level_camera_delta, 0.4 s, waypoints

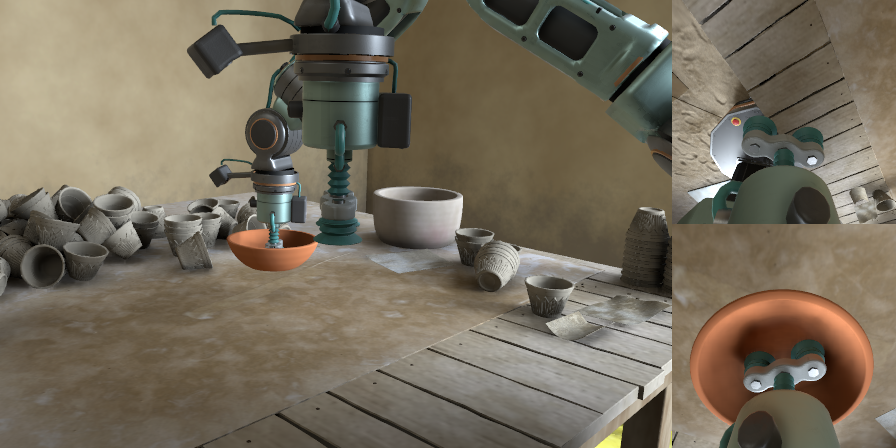R -88 270 953, -2 100 0, 0 0 100, 0. L 4 107 456, 0 100 0, 0 0 100, 40. Camera 323, 0 22 98, 100 -2 0

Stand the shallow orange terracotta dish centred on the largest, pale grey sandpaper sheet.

R620501601499500499500 L500500500
